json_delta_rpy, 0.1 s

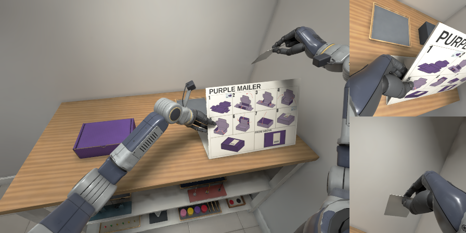R 624 -484 389, 79 26 -55, 57 -1 82, 0, tips 15 41 123, 17 51 125, 6 45 63, -10 43 56, -22 42 51. L 525 -245 141, -26 -86 -44, -86 0 50, 0, tips 16 -41 123, 21 -55 125, 4 -55 125, -13 -55 123, -28 -53 109. Base. Head -10 42. Camera 116 -17 578, 73 -13 -67, -17 -98 0

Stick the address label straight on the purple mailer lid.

{"left": {"grip": 0.02, "thumb": {"thumb_x": 0.5, "thumb_y": 1.9, "thumb_z": 0.1}, "index": {"index_x": -0.1, "index_y": -1.8, "index_z": -0.3}, "middle": {"middle_x": -0.3, "middle_y": -1.7, "middle_z": -0.3}, "ring": {"ring_x": 0.0, "ring_y": -1.2, "ring_z": 0.1}, "little": {"little_x": 0.0, "little_y": -1.5, "little_z": 0.0}}}
